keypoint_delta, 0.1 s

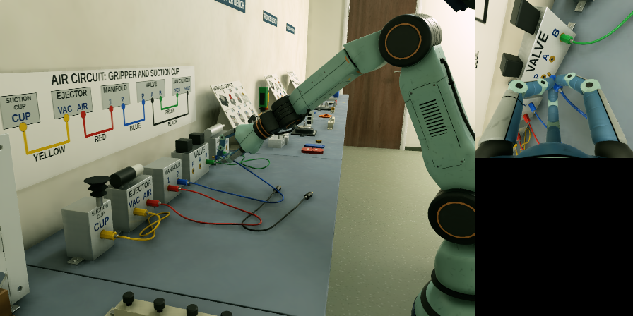R -47 285 1098, -73 58 36, 53 82 -22, 6, tips 0 -8 143, 12 5 144, -12 5 145. Base. Camera 371, 0 26 97, 100 0 0

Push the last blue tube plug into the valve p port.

R486518492483492476494507475t500505497i466493475m534493475 B500500500
